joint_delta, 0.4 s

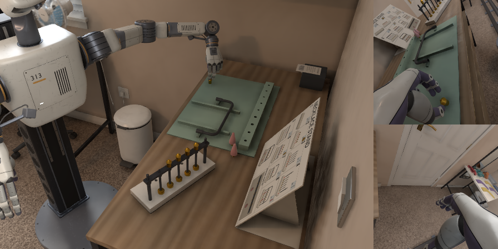R joints 91 71 -69 134 -112 103 -100, 443 -298 241, 0 -1 -100, 91 -41 0, 96, tips 15 -12 123, 21 106 124, 4 106 125, -13 107 122, -28 104 102. L joints 122 111 -117 55 116 -89 -95, 228 738 53, 0 0 -100, -77 64 0, 26, tips 15 -26 124, 23 -68 125, 6 -68 125, -10 -40 66, -21 -39 59. Torso joints 635. Base. Camera 1135 -402 897, -54 57 -62, 73 68 -1

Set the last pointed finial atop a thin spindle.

L501501495501499505498499t499500500i501501500m500500500r500500500l500500500 B500500500
